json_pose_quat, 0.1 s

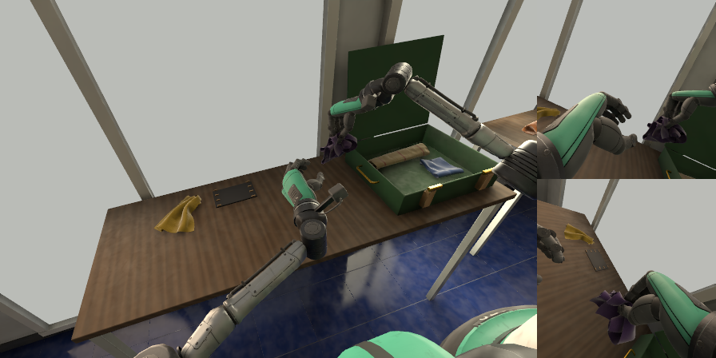R 627 -59 306, 8 5 -100, 82 56 10, 0, tips 17 39 125, 18 54 126, 2 48 126, -12 47 122, -28 49 110. L 531 63 291, 64 -71 -28, -76 -53 -38, 30, tips 15 -24 125, 21 -69 125, 4 -69 125, -12 -70 122, -27 -72 109. Base. Camera 56 294 700, 75 -18 -63, -29 -95 -8
{"right": {"position": [0.627, -0.059, 0.306], "rotation": [0.022, 0.465, 0.884, 0.043], "gripper": 0.000, "thumb": [0.017, 0.039, 0.125], "index": [0.018, 0.054, 0.126], "middle": [0.002, 0.048, 0.126], "ring": [-0.012, 0.047, 0.122], "little": [-0.028, 0.049, 0.110]}, "left": {"position": [0.531, 0.063, 0.291], "rotation": [0.130, 0.651, -0.465, 0.586], "gripper": 0.030, "thumb": [0.015, -0.024, 0.125], "index": [0.021, -0.069, 0.125], "middle": [0.004, -0.069, 0.125], "ring": [-0.012, -0.070, 0.122], "little": [-0.027, -0.072, 0.109]}, "base": [0.000, 0.000, 0.000]}

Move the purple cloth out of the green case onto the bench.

{"right": {"thumb": [0.018, 0.068, 0.111], "index": [0.020, 0.034, 0.118], "middle": [0.005, 0.039, 0.121]}, "left": {"position": [0.532, 0.062, 0.291], "rotation": [0.153, 0.682, -0.406, 0.588]}}
